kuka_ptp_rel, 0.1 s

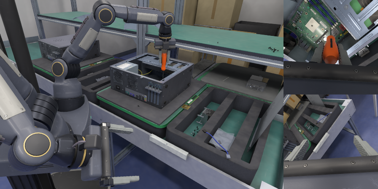R joints 5 -11 -52 127 60 51 87, 351 -385 307, 83 32 -47, 5 -87 -50, 110. L joints -24 43 -46 58 8 82 -106, 584 270 327, 4 3 -100, 100 -6 3, 32. Torso joints 486. Camera 334 -728 672, 11 87 -49, 99 -12 2

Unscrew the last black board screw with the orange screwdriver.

L: PTP_REL {A1 -0.68, A2 0.62, A3 -1.97, A4 -0.08, A5 1.47, A6 0.27, A7 11.01}
L: GRIP(0.0)
